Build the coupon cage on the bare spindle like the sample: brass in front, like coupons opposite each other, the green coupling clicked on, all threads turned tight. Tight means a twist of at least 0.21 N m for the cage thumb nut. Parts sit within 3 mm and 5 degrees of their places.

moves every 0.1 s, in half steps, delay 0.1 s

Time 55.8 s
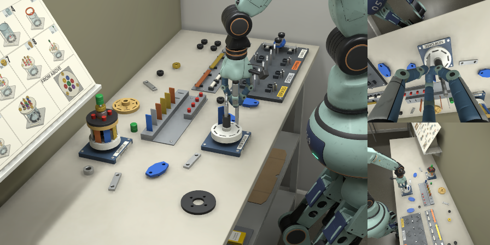C532 R532714616500600502408501462000t500491646i506504646m495504646e591588621

R500510500
R500510500
R500510500
R501510502
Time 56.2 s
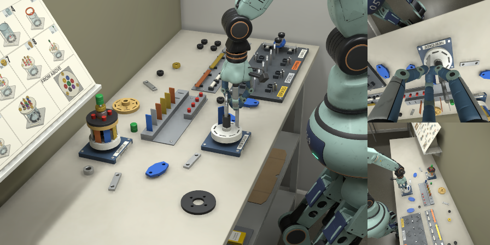C532 R532716616500600502408501462000t500491646i506504646m495504646e589589621

R501510502
R500510500
R498510501
R498510501
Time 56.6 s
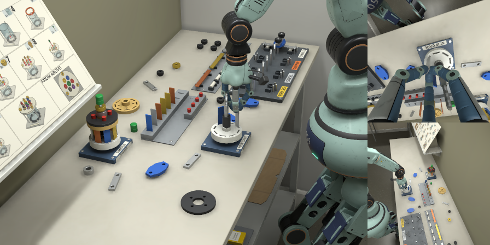C532 R532719617501600502408501462000t500491646i506504646m495504646e587589621

R498508501
hold
hold
hold
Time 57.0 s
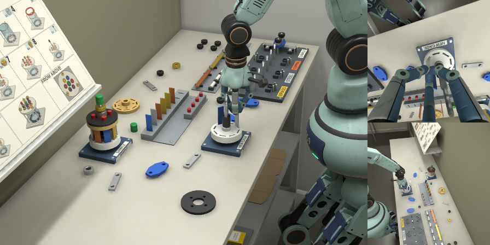C532 R532720617501600502408501462000t500491646i506504646m495504646e585590620

Rt500507497i492495495m508495495
R500502500t500501500i499500500m501500500
Rt500498500i502501500m498501500
R499496498t500496500i503502500m496502500
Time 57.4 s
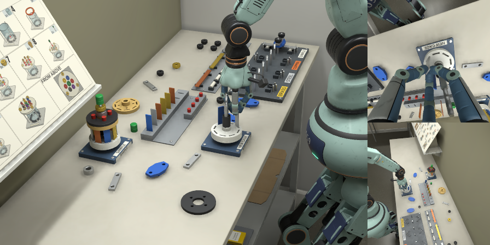C532 R532720617500600502408501462002t500490647i507505647m494505647e585590620

R497474499t500496499i503501499
R498450501
R501422502t500499500i503501500m497501500
R500404500500502500500
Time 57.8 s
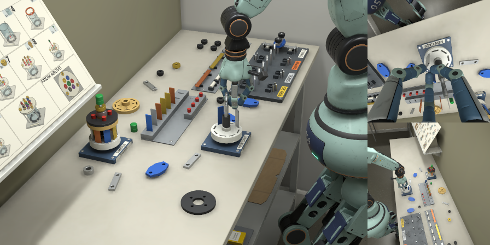C532 R532713617500600502408501462009t500485646i510506646m490507647e590588621

R500406500500520500500i502501501m498500500
R496426501500540500500t500497500i505502500m495502500
R470450506500556500500i504502500
R444474510500566500500
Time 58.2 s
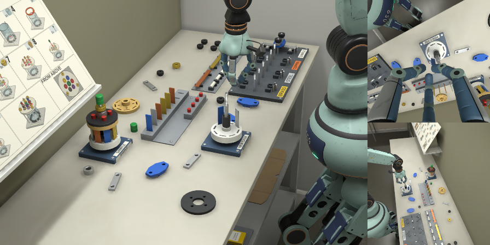C532 R531694617500600502402500481015t500484647i513508646m487508646e604586622

R423500513500574500500
R416522516500576500500
R413534515499580503500
R415536514500580504500
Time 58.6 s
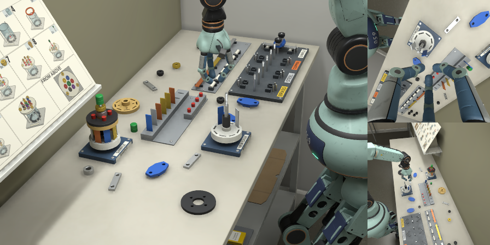C532 R515695620501600501407501536020t500482647i515509646m484509646e591588622

R415540514499580503500
R415542514499580503500
R415544514501580502500
R416544512501578502500
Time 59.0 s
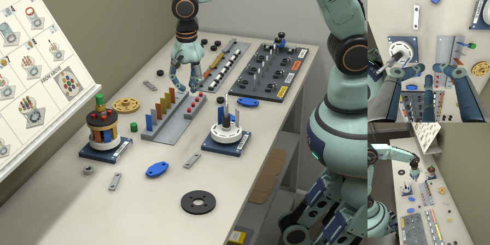C532 R496703623501600500444500583020t500482647i515509646m484509646e572595622

R416544512501580502500
R419544513501578502500
R423544511501576502500
R426540510501570504500
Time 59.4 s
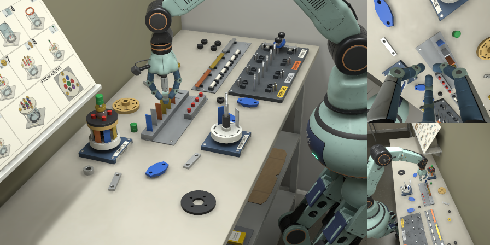C532 R478713626501600500500500600020t500482647i515509646m484509646e555606623

R442534506501556504500
R460528503499542503500
R479514502499522503500
R494504500501506502500
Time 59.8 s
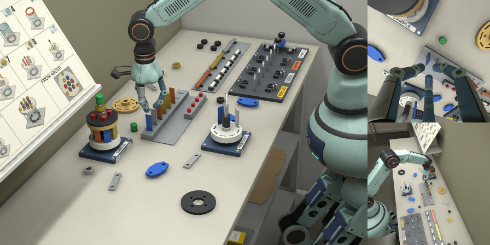C532 R467720627501600500537500593020t500482647i515509646m484509646e544616624

hold
hold
R500514500
R500530500
